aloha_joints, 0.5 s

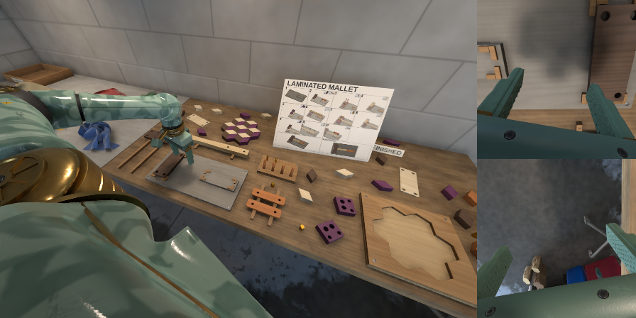R joints 109 85 -112 118 -123 98 -107, 368 -415 145, 0 0 -100, 93 36 0, 110. L joints 100 96 -113 108 109 -86 43, 322 522 85, -1 -1 -100, -10 99 -1, 74. Torso joints 356. Base. Camera 119 54 554, 52 46 -72, 67 -75 0
[1.750, 1.682, -1.973, 1.883, 1.905, -1.507, 0.757, 0.67, 1.901, 1.475, -1.953, 2.065, -2.146, 1.708, -1.866, 1.00, 0.356, 0.000, 0.000, 0.000]

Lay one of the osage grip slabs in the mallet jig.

[1.791, 1.344, -2.025, 2.065, 1.864, -1.497, 0.663, 0.67, 1.899, 1.474, -1.955, 2.063, -2.145, 1.703, -1.865, 1.00, 0.357, 0.000, 0.000, 0.000]
